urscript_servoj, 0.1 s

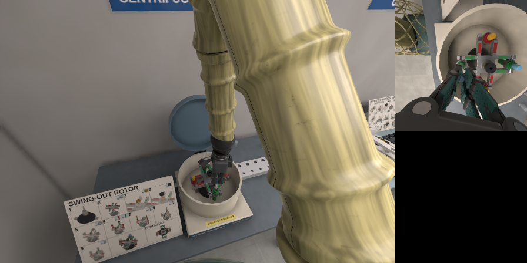R joints 146 -11 -7 136 -128 17 -121, 513 -232 257, 0 1 -100, 95 -33 0, 10. Torso joints 773. Base. Camera 132 -26 854, 75 -23 -62, -29 -96 0
servoj([2.5403, -0.1838, -0.1247, 2.3679, -2.2409, 0.2934, -2.1182])
rq_move(232)
set_torso([0.773])
set_base([0.000, 0.000, 0.0000])

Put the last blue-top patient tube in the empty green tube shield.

servoj([2.5124, -0.1600, -0.1156, 2.3618, -2.2332, 0.2605, -2.1308])
rq_move(255)
